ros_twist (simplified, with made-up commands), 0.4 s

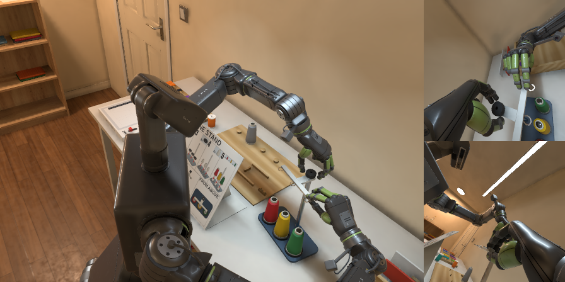R 462 17 258, -32 88 -34, -11 32 94, 4, tips 15 35 125, 25 53 126, 6 53 125, -10 43 56, -22 42 51. L 485 106 280, -1 0 -100, -88 48 1, 37, tips 15 -21 124, 24 -73 125, 7 -73 125, -10 -41 63, -21 -39 58. Base. Camera 81 -655 1008, 9 78 -61, 99 -10 2

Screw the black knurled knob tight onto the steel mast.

right_twist: {linear: {x: 0.000, y: -0.001, z: 0.000}, angular: {x: 0.00, y: 0.00, z: 0.00}}
right_gripper: {position: 0.000}
right_thumb: {thumb_x: 0.000, thumb_y: 0.000, thumb_z: 0.000}
right_index: {index_x: 0.000, index_y: 0.000, index_z: 0.000}
right_middle: {middle_x: 0.000, middle_y: 0.000, middle_z: 0.000}
right_ring: {ring_x: 0.000, ring_y: 0.000, ring_z: 0.000}
right_little: {little_x: 0.000, little_y: 0.000, little_z: 0.000}
left_twist: {linear: {x: 0.000, y: 0.002, z: -0.001}, angular: {x: 0.00, y: 0.00, z: 2.03}}
left_gripper: {position: 0.037}
left_thumb: {thumb_x: 0.000, thumb_y: 0.000, thumb_z: 0.000}
left_index: {index_x: 0.000, index_y: 0.000, index_z: 0.000}
left_middle: {middle_x: 0.000, middle_y: 0.000, middle_z: 0.000}
left_ring: {ring_x: 0.000, ring_y: 0.000, ring_z: 0.007}
left_little: {little_x: 0.000, little_y: 0.000, little_z: 0.003}
cmd_vel: {linear: {x: 0.000, y: 0.000}, angular: {z: 0.000}}
